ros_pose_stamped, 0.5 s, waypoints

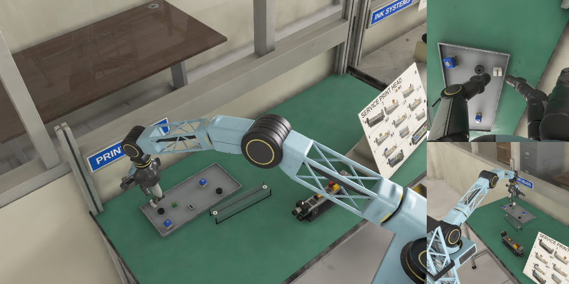R 975 133 65, 4 -1 -100, 98 -20 4, 29, tips 0 -27 176, 30 125 157, 0 25 178, -30 123 159. Base. Camera 107 789 1279, 47 -56 -68, -81 -57 -8
pose: {position: {x: 0.9750, y: 0.1333, z: 0.0652}, orientation: {x: 0.776, y: 0.631, z: 0.010, w: 0.016}}
gripper: {position: 0.0290}
thumb: {thumb_x: 0.0000, thumb_y: -0.0274, thumb_z: 0.1757}
index: {index_x: 0.0303, index_y: 0.1248, index_z: 0.1569}
middle: {middle_x: 0.0000, middle_y: 0.0249, middle_z: 0.1784}
ring: {ring_x: -0.0303, ring_y: 0.1230, ring_z: 0.1585}
base: {forward: 0.0000, left: 0.0000, turn_left: 0.000}

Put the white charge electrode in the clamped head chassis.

pose: {position: {x: 0.9780, y: 0.1310, z: 0.0368}, orientation: {x: 0.776, y: 0.631, z: 0.011, w: 0.016}}
gripper: {position: 0.0209}
thumb: {thumb_x: 0.0000, thumb_y: -0.0224, thumb_z: 0.1757}
index: {index_x: 0.0303, index_y: 0.1248, index_z: 0.1571}
middle: {middle_x: 0.0000, middle_y: 0.0189, middle_z: 0.1784}
ring: {ring_x: -0.0303, ring_y: 0.1258, ring_z: 0.1559}
base: {forward: 0.0001, left: 0.0000, turn_left: 0.000}
